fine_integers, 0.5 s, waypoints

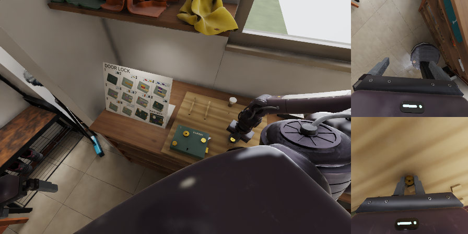R 220 -464 32, 0 0 -100, -95 -30 0, 24. L 333 310 264, 0 0 -100, 0 -100 0, 110. Base. Head -30 56. Camera 115 -37 698, 49 -28 -83, -50 -86 0
21972,-46371,3249,25327,-18542,-7,2354,33266,31003,26442,31408,0,-36,11000,0,0,0,-5269,9687

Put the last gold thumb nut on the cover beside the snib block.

22598,-45672,6402,26922,-16162,-13,1225,33269,31012,26441,31403,1,-20,11000,11,7,8,-5252,9689
